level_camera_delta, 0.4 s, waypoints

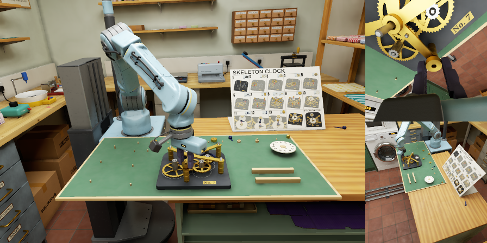R -18 388 632, 0 100 0, 78 0 -62, 24. Base. Camera 482, -2 38 93, 100 5 0

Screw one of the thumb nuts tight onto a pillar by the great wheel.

R509501506500599501493 B500500500
